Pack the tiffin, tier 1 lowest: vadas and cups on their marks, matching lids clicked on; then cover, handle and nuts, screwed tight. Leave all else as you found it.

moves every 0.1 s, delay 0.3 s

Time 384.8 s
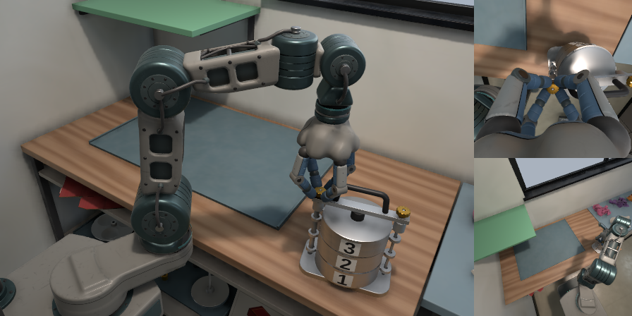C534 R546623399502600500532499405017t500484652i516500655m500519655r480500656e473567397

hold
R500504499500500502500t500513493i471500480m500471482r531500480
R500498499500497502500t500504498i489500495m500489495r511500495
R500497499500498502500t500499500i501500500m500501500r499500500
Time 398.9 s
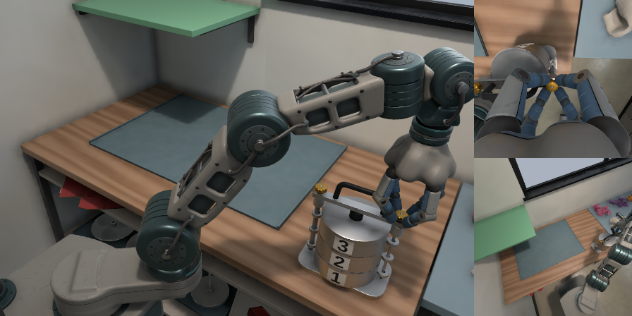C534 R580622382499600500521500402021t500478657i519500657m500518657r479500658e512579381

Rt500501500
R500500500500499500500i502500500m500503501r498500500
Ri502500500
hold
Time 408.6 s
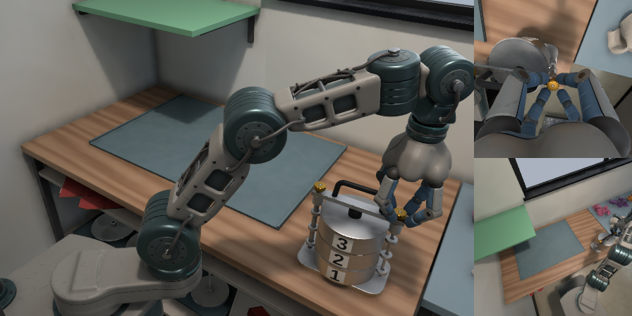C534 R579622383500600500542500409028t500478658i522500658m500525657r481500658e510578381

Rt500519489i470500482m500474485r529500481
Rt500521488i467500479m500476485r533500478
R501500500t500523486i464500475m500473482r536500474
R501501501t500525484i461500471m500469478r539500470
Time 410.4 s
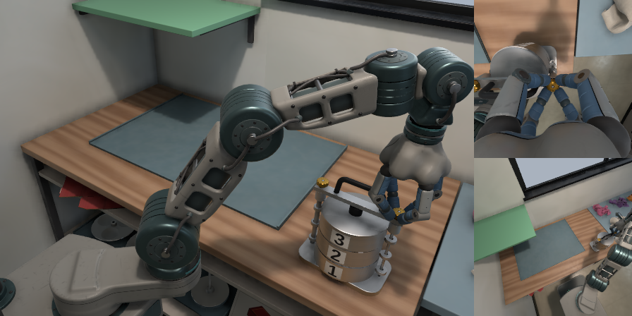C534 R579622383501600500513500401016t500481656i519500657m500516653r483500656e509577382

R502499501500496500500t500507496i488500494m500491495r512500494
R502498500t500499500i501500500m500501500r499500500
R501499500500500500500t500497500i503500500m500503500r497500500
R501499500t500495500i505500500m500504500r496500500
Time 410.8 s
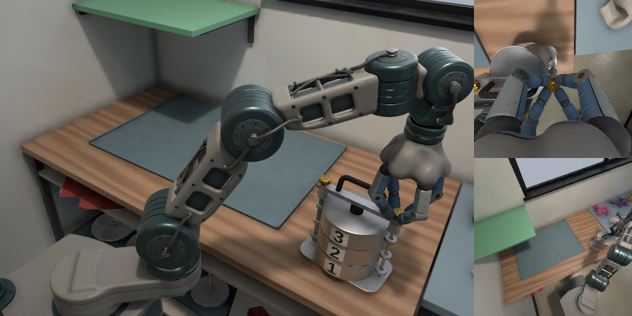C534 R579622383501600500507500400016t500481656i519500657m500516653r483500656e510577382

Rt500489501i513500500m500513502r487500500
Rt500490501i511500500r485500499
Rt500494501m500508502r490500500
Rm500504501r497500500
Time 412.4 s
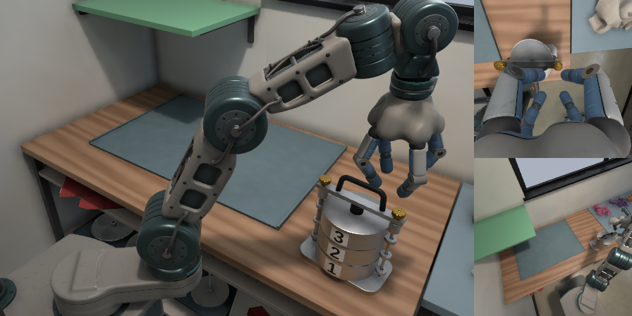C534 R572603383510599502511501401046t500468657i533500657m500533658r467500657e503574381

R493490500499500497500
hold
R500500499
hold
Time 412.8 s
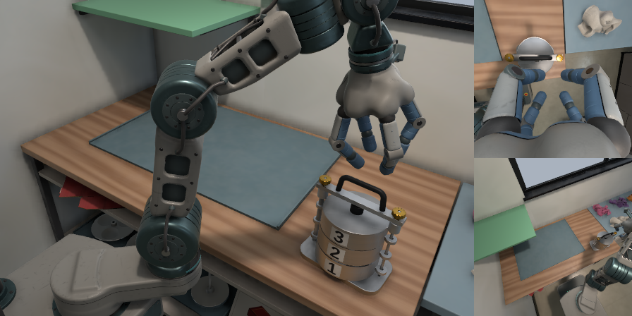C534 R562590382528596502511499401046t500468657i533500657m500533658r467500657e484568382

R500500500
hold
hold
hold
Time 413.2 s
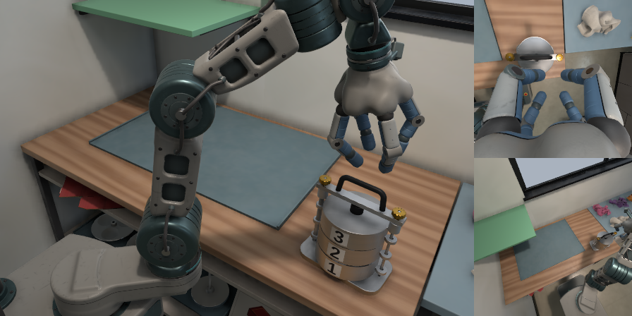C534 R561590382527596502511499401046t500468657i533500657m500533658r467500657e484568382

hold
hold
hold
hold
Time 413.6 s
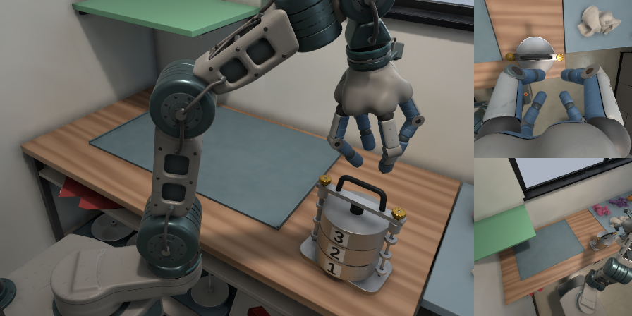C534 R561590382527596502511499401046t500468657i533500657m500533658r467500657e484568382

hold
hold
hold
hold
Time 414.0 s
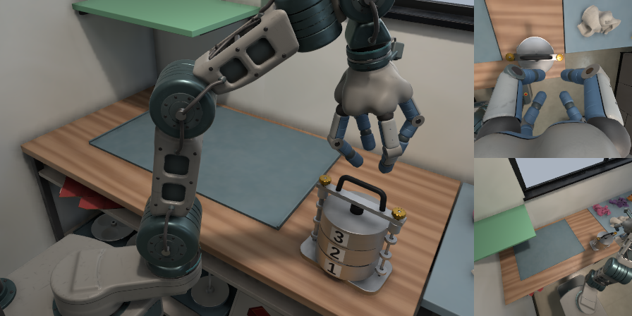C534 R561590382527596502511499401046t500468657i533500657m500533658r467500657e484568382

done
